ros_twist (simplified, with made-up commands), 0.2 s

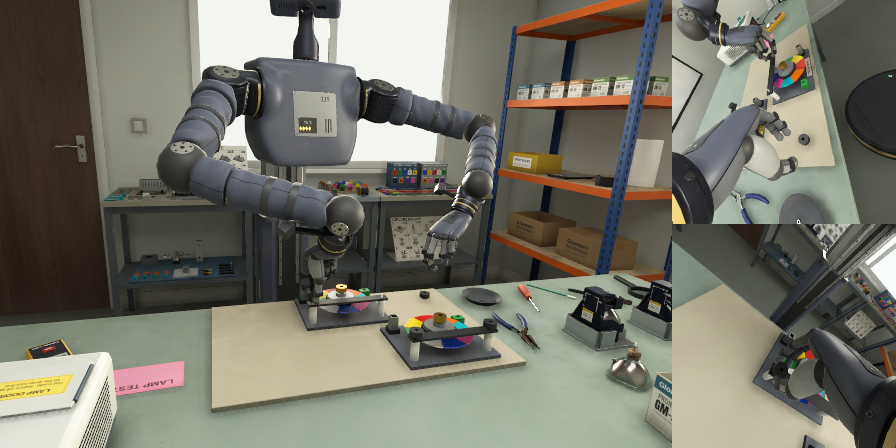R 407 -131 82, 0 -2 -100, -99 14 0, 19, tips 15 30 124, 23 64 125, 6 64 125, -10 43 56, -22 42 51. L 394 220 101, 0 0 -100, -16 99 0, 35, tips 15 -22 124, 24 -71 125, 6 -72 126, -10 -40 66, -22 -39 60. Base. Camera 1148 -489 444, -85 47 -24, 47 88 3

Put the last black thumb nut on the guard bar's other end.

right_twist: {linear: {x: -0.001, y: -0.001, z: -0.002}, angular: {x: 0.00, y: 0.00, z: 0.00}}
right_gripper: {position: 0.003}
right_thumb: {thumb_x: 0.000, thumb_y: 0.000, thumb_z: 0.000}
right_index: {index_x: 0.000, index_y: 0.000, index_z: 0.000}
right_middle: {middle_x: 0.000, middle_y: 0.000, middle_z: 0.000}
right_ring: {ring_x: 0.000, ring_y: 0.000, ring_z: 0.000}
right_little: {little_x: 0.000, little_y: 0.000, little_z: 0.000}
left_twist: {linear: {x: -0.012, y: -0.091, z: -0.158}, angular: {x: 0.00, y: 0.01, z: -0.36}}
left_gripper: {position: 0.035}
left_thumb: {thumb_x: 0.000, thumb_y: 0.000, thumb_z: 0.000}
left_index: {index_x: 0.000, index_y: 0.000, index_z: 0.000}
left_middle: {middle_x: 0.000, middle_y: 0.000, middle_z: 0.000}
left_ring: {ring_x: 0.000, ring_y: 0.000, ring_z: 0.000}
left_little: {little_x: 0.000, little_y: 0.000, little_z: 0.000}
cmd_vel: {linear: {x: 0.000, y: 0.000}, angular: {z: 0.00}}
